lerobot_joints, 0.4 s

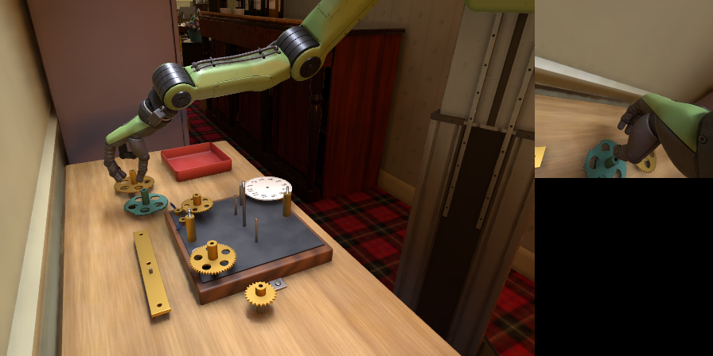R joints 22 32 60 -57 50, 550 -521 92, 3 -4 -100, 57 -82 5, 27, tips 15 26 124, 24 68 125, 6 68 125, -10 40 66. Torso joints 818. Base. Camera 856 160 430, -66 -61 -44, -68 73 1
{"j1.pos": 22.2, "j2.pos": 31.8, "j3.pos": 60.2, "j4.pos": -57.5, "j5.pos": 49.6, "grip.pos": 28, "thumb_x.pos": 15.2, "thumb_y.pos": 26.0, "thumb_z.pos": 124.2, "index_x.pos": 24.0, "index_y.pos": 67.6, "index_z.pos": 125.4, "middle_x.pos": 5.9, "middle_y.pos": 67.6, "middle_z.pos": 125.1, "ring_x.pos": -9.8, "ring_y.pos": 40.0, "ring_z.pos": 65.6, "t1.pos": 817.6, "forward.pos": 0.0, "left.pos": 0.0, "turn_left.pos": 0.0}

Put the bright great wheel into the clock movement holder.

{"j1.pos": 21.5, "j2.pos": 32.1, "j3.pos": 61.1, "j4.pos": -57.8, "j5.pos": 50.1, "grip.pos": 28, "thumb_x.pos": 15.3, "thumb_y.pos": 26.1, "thumb_z.pos": 124.3, "index_x.pos": 24.0, "index_y.pos": 67.5, "index_z.pos": 125.4, "middle_x.pos": 5.9, "middle_y.pos": 67.7, "middle_z.pos": 125.1, "ring_x.pos": -9.8, "ring_y.pos": 40.2, "ring_z.pos": 65.4, "t1.pos": 817.6, "forward.pos": 44.1, "left.pos": -3.4, "turn_left.pos": -9.0}
